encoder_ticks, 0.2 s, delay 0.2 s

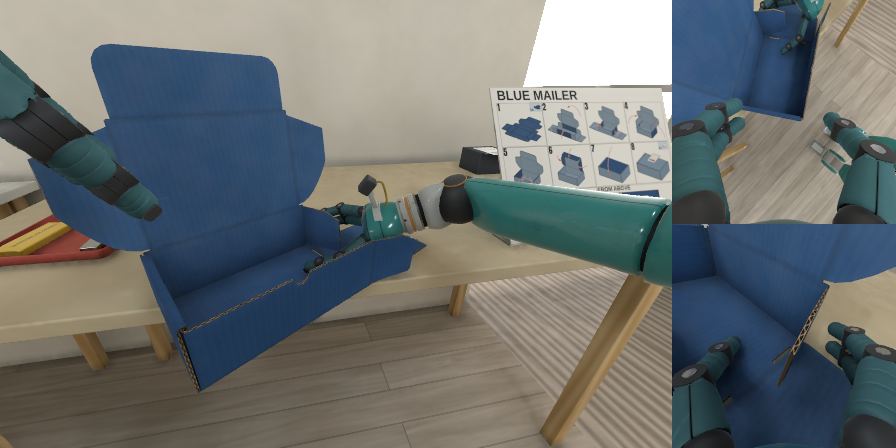R joints 51 30 -33 55 113 -51 -4, 610 -65 826, 30 87 -38, 95 -25 19, 96, tips 0 -58 146, 12 56 147, -12 56 147. L joints 86 73 -67 136 -106 62 -54, 407 104 1009, 38 -37 -85, -77 -64 -7, 89, tips 0 54 145, 12 -53 147, -12 -53 147. Torso joints 477. Base. Head -11 26. Camera 197 -17 1061, 88 -17 -44, -19 -98 0
2623,2388,1674,2678,3337,1466,2002,96,0,-58,146,12,56,147,-12,56,147,3021,2882,1285,3592,840,2754,1433,89,0,54,145,12,-53,147,-12,-53,147,477,0,0,2048,1923,2344

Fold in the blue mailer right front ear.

2614,2388,1667,2683,3319,1477,1980,107,0,-68,144,12,56,147,-12,56,147,2973,2741,1217,3552,692,2747,1423,90,0,53,145,12,-53,147,-12,-53,147,475,0,0,2048,1923,2344
